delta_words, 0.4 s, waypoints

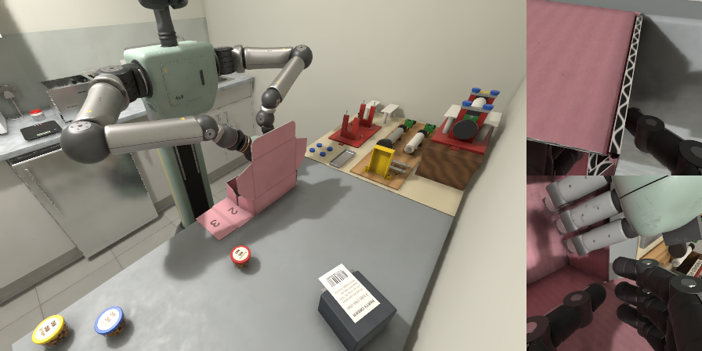R 29 477 750, 69 62 37, 38 -74 55, 7, tips 0 -16 144, 23 8 146, 0 8 146, -23 8 146. L 51 582 802, 25 86 -45, 72 15 68, 13, tips 0 16 144, 23 -16 146, 0 -15 146, -23 -15 146. Base. Camera 613, -2 59 80, 100 4 0

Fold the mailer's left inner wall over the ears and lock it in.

R right 25 down 8 away 17 tipaway 0 close 4t500506498i500499499m500499499r500500499 L tipaway 0 close 13t500492497i500507498m500506498r500504498 B500500500
